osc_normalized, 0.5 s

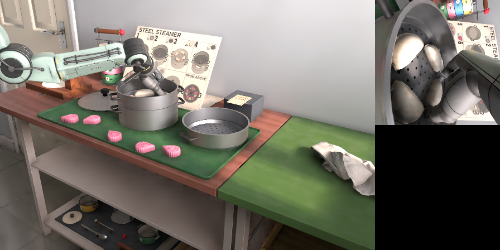R 599 -431 95, 41 -42 -81, 71 70 0, 43, tips 19 15 149, 19 100 150, 8 53 78, -14 51 69. Camera -498 -1016 558, 83 36 -43, 40 -92 1

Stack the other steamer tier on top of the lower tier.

[0.000, 0.000, 0.000, 0.000, 0.000, 0.000, 0.06, 0.003, -0.015, 0.000, 0.000, 0.015, 0.000, 0.000, 0.001, 0.046, 0.001, -0.009, 0.046]
